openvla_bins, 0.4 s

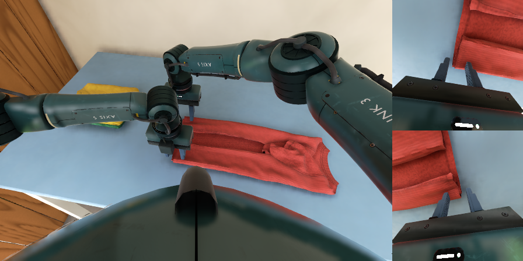R -40 -50 639, 3 64 76, -98 -12 15, 40. L -63 68 550, 3 58 81, 98 14 -13, 38. Base. Head 0 52. Camera 1286, 0 -62 -79

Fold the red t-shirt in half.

126 135 137 129 129 127 93 128 135 137 127 129 127 88 128 128 128 128 128
